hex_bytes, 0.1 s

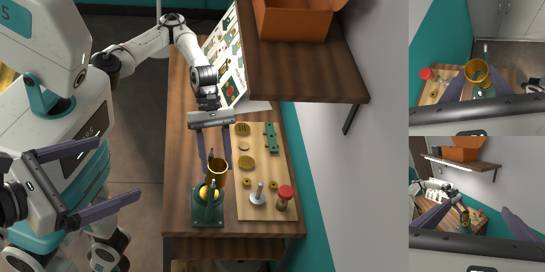R -123 619 487, 74 27 62, 63 7 -78, 128. L 103 961 778, 18 74 -64, -96 1 -26, 58. Base. Camera 1154, 5 73 68, 100 -7 0

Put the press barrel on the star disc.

8008008008008008000007B183885F7DF7FF82B9F8800800800
